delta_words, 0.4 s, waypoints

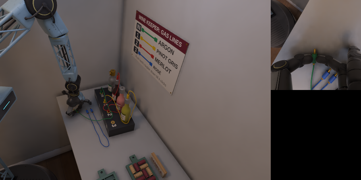R -304 935 837, -5 100 8, 48 -5 88, 6, tips 0 -20 157, 30 106 171, 0 9 159, -30 110 168. Base. Camera 942, 7 64 77, 99 -12 0

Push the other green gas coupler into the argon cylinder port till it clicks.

R right 26 up 49 away 3 tipaway 3 ccw 14 tipright 5 close 6t500512494i500502499m500482488r500490506 B500500500
